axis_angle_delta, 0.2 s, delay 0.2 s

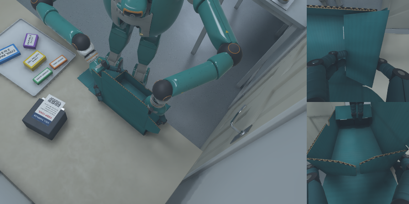R 450 63 880, 32 80 -50, 93 -37 1, 126, tips 0 -87 137, 12 87 138, -12 84 140. L 528 258 911, 1 -1 -100, 32 95 0, 55, tips 0 40 146, 12 -29 143, -12 -35 147. Base. Camera 992 248 1963, -45 0 -89, -34 93 17

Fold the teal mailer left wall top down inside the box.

right position: 0.0 0.1 -0.1; rotation: 0.23 0.83 0.51 0.1; thumb: 0.0 0.1 0.1; index: 0.0 -0.1 0.0; middle: 0.0 -0.3 0.2
left position: 0.1 0.6 0.4; rotation: -0.93 0.34 0.15 4.6; gripper: 3.7; thumb: 0.0 -2.0 -0.3; index: 0.0 1.0 0.1; middle: 0.0 1.4 -0.2
base: 0.0 0.0 0.0
